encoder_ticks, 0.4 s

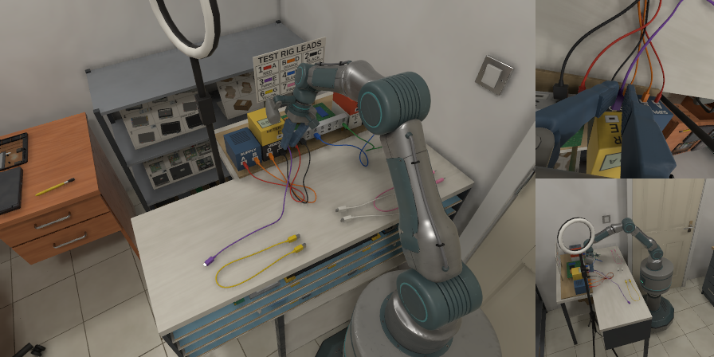R joints 6 35 81 22 64 -15, 665 21 111, 5 33 -94, 0 94 33, 11. Torso joints 90. Base. Camera -101 427 873, 63 -27 -73, -45 -89 -6
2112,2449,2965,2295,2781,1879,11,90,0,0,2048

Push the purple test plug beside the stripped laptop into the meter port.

2110,2476,2917,2294,2797,1890,6,90,0,0,2048
